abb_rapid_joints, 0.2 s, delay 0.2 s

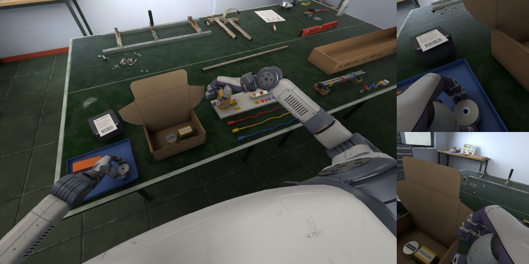R joints 14 54 -10 108 82 -53 10, 535 -257 975, 4 56 -83, 95 24 20, 25, tips 15 26 124, 21 67 126, 4 67 125, -12 68 122, -27 70 109. L joints 13 51 -45 113 26 -44 64, 473 174 786, 1 -40 -92, -100 -3 0, 41, tips 16 -18 124, 24 -75 125, 6 -75 125, -10 -40 66, -22 -39 59. Torso joints 724. Base. Camera 116 -27 1425, 53 -22 -82, -38 -93 0
T_ROB_R: MoveAbsJ [13.5,54.1,-9.9,108.2,82.1,-53.0,10.1], vmax, fine, tool0;
T_ROB_R: g_MoveTo 25.4;
T_ROB_R: Set_thumb [15.0,26.5,124.1];
T_ROB_R: Set_index [20.9,66.8,125.6];
T_ROB_R: Set_middle [4.1,66.9,125.4];
T_ROB_R: Set_ring [-12.4,68.2,121.7];
T_ROB_R: Set_little [-27.3,69.9,109.2];
T_ROB_L: MoveAbsJ [13.1,50.8,-45.0,112.5,25.5,-44.1,64.3], vmax, fine, tool0;
T_ROB_L: g_MoveTo 41.3;
T_ROB_L: Set_thumb [15.5,-18.5,124.4];
T_ROB_L: Set_index [23.9,-74.8,125.3];
T_ROB_L: Set_middle [6.1,-74.8,125.2];
T_ROB_L: Set_ring [-9.7,-40.0,65.9];
T_ROB_L: Set_little [-21.5,-38.9,59.3];
Set_torso [724.0];
Set_base [0.0,0.0,0.0];

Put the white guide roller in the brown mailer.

T_ROB_R: g_MoveTo 25.5;
T_ROB_R: Set_thumb [15.1,25.5,124.5];
T_ROB_R: Set_index [20.9,66.9,125.6];
T_ROB_R: Set_ring [-12.5,68.1,121.7];
T_ROB_R: Set_little [-27.2,69.8,109.2];
T_ROB_L: MoveAbsJ [13.7,51.3,-44.6,114.3,26.3,-45.9,64.6], vmax, fine, tool0;
T_ROB_L: g_MoveTo 24.8;
T_ROB_L: Set_thumb [15.4,-31.2,122.0];
T_ROB_L: Set_index [22.7,-67.2,124.2];
T_ROB_L: Set_middle [6.1,-67.3,123.6];
T_ROB_L: Set_ring [-9.6,-39.9,60.5];
T_ROB_L: Set_little [-20.2,-39.0,55.7];
